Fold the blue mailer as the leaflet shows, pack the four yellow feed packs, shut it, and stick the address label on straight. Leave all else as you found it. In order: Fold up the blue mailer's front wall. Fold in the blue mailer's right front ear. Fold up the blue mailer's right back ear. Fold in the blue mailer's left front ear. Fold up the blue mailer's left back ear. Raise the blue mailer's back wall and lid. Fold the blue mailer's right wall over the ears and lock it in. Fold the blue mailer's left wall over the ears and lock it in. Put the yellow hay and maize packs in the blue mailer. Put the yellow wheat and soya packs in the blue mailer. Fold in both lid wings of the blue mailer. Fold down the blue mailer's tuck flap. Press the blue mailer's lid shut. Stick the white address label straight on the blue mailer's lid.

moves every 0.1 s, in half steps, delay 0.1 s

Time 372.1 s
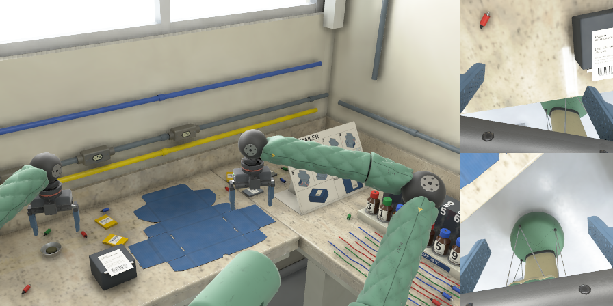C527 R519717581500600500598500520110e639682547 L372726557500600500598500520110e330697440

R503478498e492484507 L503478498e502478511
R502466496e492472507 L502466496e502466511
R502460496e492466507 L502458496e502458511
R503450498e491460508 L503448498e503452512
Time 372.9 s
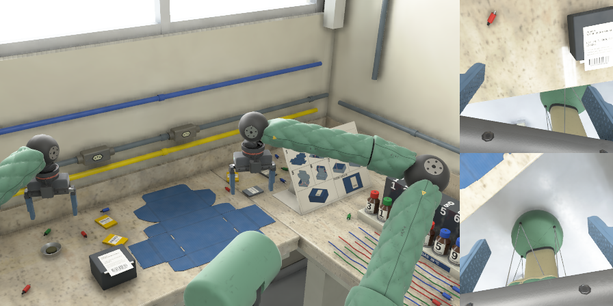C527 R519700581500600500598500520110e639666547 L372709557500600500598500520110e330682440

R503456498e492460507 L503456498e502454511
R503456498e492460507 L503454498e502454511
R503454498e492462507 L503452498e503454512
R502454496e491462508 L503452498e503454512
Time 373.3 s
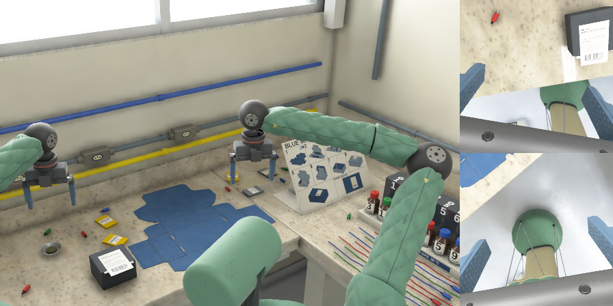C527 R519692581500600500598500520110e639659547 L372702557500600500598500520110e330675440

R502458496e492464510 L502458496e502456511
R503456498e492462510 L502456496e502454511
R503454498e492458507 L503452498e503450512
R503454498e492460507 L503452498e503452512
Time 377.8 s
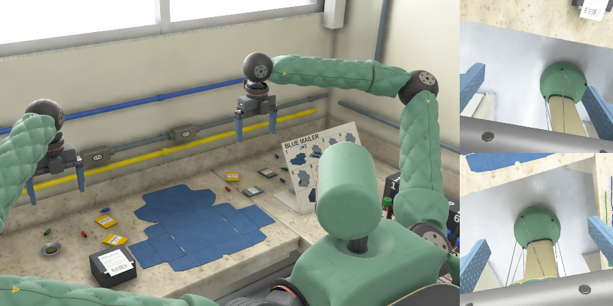C527 R521662594500600500584500554110e646627607 L393671518500600500584500554110e396643394

E462508
E427515
E394521
E370526
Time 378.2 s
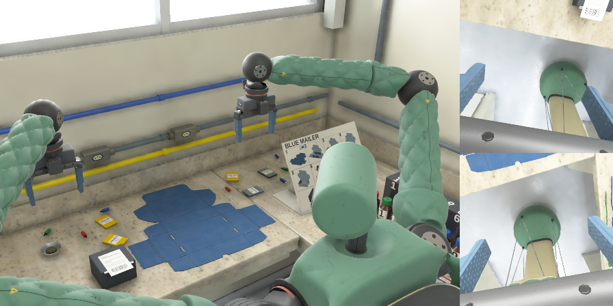C527 R521662594500600500584500554110e646627607 L393671518500600500584500554110e396642394

E361528
E366527
L504496499 E389522
E423515
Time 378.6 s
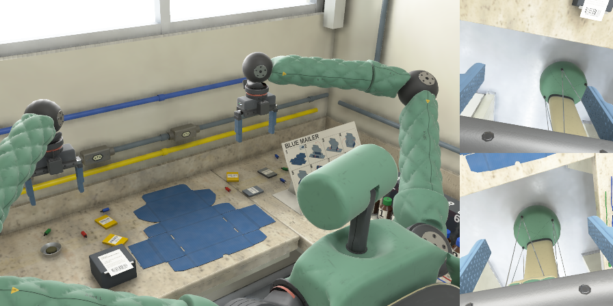C527 R521662594500600500584500554110e646627607 L393671518500600500584500554110e396643394

hold
hold
hold
hold
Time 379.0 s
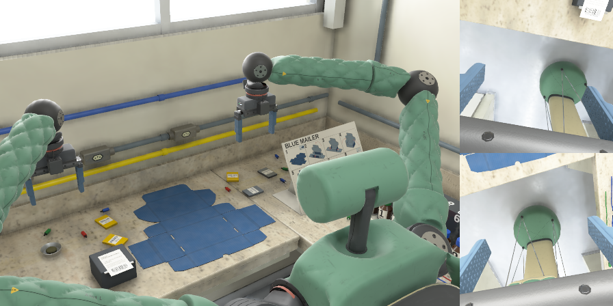C527 R521662595500600500584500554110e646627607 L393671518500600500584500554110e396642394

hold
hold
hold
R502532501500500500460 L518518522500504500486
R497570505500502500460e487530521 L534540548500508500500
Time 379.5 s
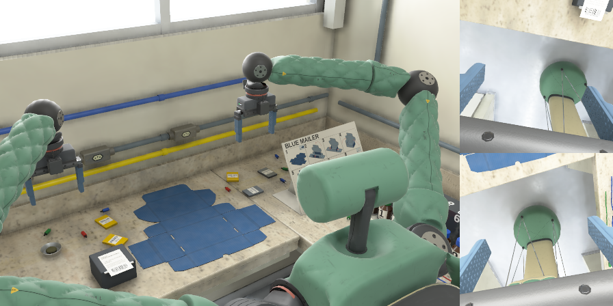C527 R521664594500600500584500554110e646628607 L394673519500600500585500553110e396642395

R495600511500502500460e486538524 L544558569500510500500
R492606512499502502460e483540525 L546562577500512500500
R492610507499502502460e480546526 L546566577500512500500
R492608503500502500465e478544525 L548564574502512501500
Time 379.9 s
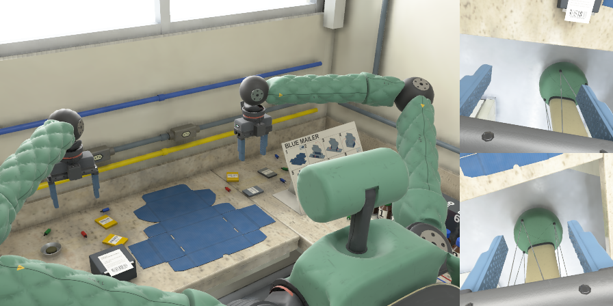C527 R519687597500600499585500553048e645636612 L402686535500600499589500546096e395638408

R492608503e478544525 L549564572502512501500
R494606504502502501500e476548526 L549562572502512501500
R492608507e476552526 L548564574500512500500
R494608508e475548523 L547564575500512500500
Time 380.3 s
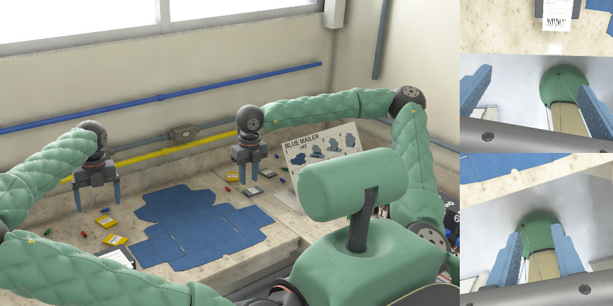C527 R517709598501600500586499551034e642644616 L412700550500600499592500539096e395636424

R492610507499502502500e470552523 L548566578500512500500
R494608508e469552522 L546564577502512501500
R494608508500502500500e469554522 L547562575503512499500
R492610507502502501500e467556521 L550562574503512499500
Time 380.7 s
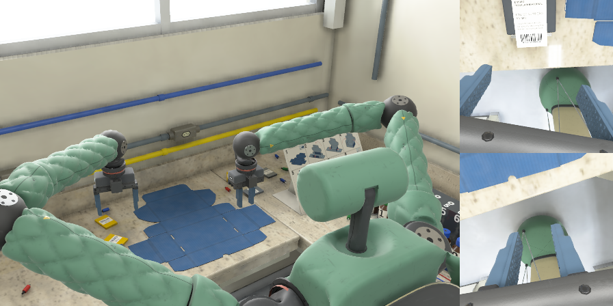C527 R515733600501600500586500550034e637654620 L421714567500600499595500530096e396636444

R492606507e468556520 L546562573502512501500
R491606504502502501500e466554519 L546562573502512501500
R492606507500502500500e464556518 L546564573500512500500
R492606507e461558516 L545564574500512500500
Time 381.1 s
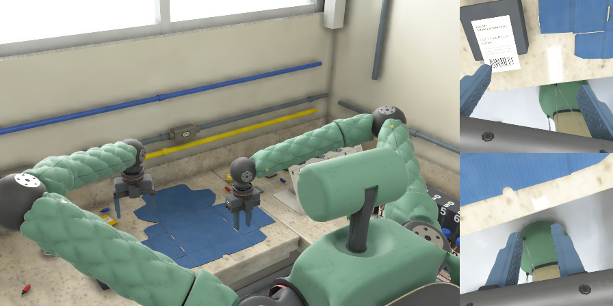C527 R513753601500600500587499549034e633661623 L429726580500600500597500523096e398638459

R492598507500502500500 L545564574502512501500
R494582504 L546562573502512501500e527540606
R496550500501502503500 L546564573503512499500e532542606
L546562573503512499500
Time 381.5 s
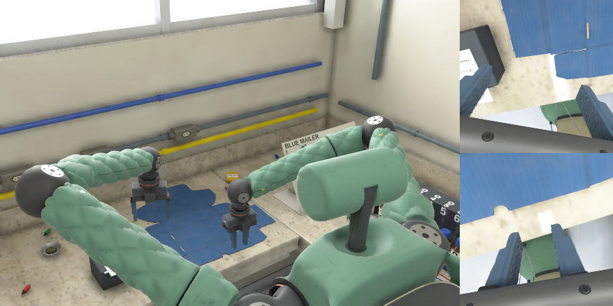C527 R511774603500600500588500548034e627673626 L439743599500600500599500513096e404645483

L546562573502512501500
L546562573500512500500
L544564574500512500500e544560599
L544566574502512501500e548562596
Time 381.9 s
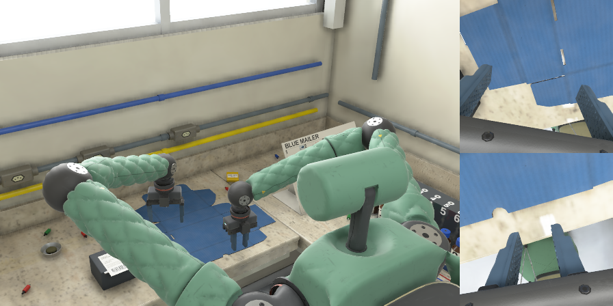C527 R511774603500600500588500548034e627673626 L449756614500600499600500504096e412654501

L545566574502512501500e552568596
L543562571502512501500e553570590
L539556565502510501500e552570580
L534550557503510499500e548566569
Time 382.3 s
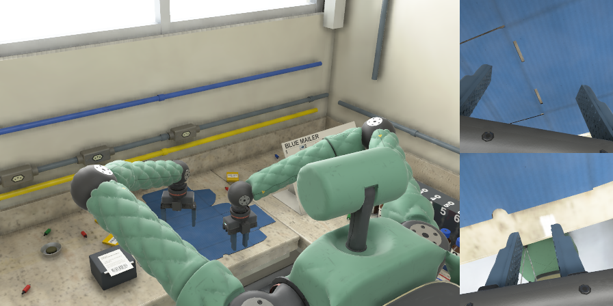C527 R511774603500600500588500548034e627673626 L458770630500600499600500496096e422665518

L520528532
hold
hold
L498496495
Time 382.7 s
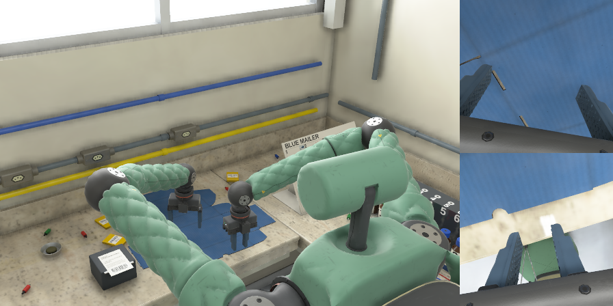C527 R511774603500600500588500548034e627673626 L460774635500600500600500493096e425668522

hold
hold
L501496498
R501496498
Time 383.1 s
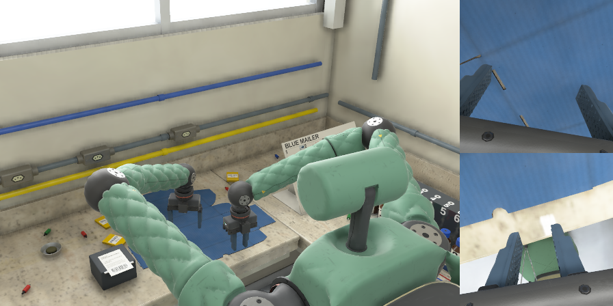C527 R511774603500600500588500548034e627673625 L460774635500600500600500493096e425669522

hold
hold
hold
hold
R497512501 L499520497
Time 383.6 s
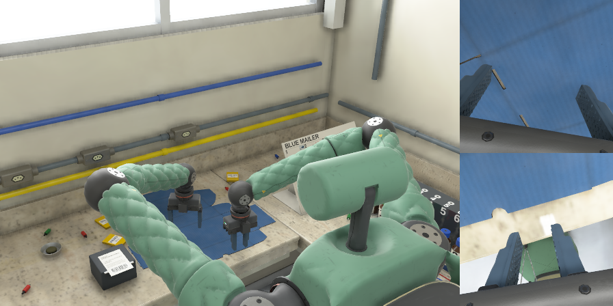C527 R511774603500600500588500548034e627673626 L460774635500600500600500493096e425668522

R495526502501498498500 L498542499
R495534502 L496548498
R496528503 L498536499500498500500e514538521
R500516500 L499526497
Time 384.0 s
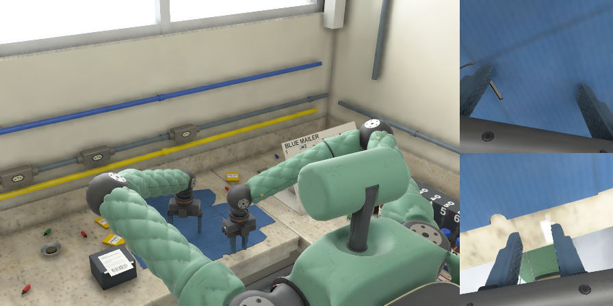C527 R510778604500600500587500549034e625675626 L460781635500600500600500493096e425673523

L502524496500500500500
hold
hold
hold
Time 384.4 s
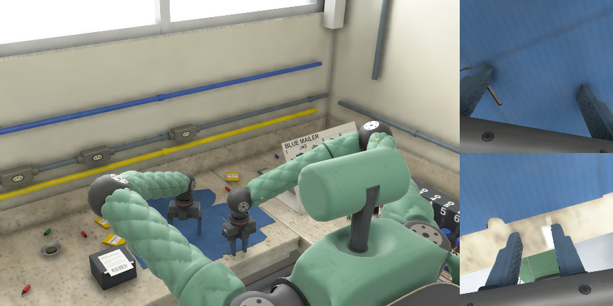C527 R510780604500600500587500549034e625677626 L460783635500600500600500494095e425674524

L500524496
R498500499
R498508504
R496516507
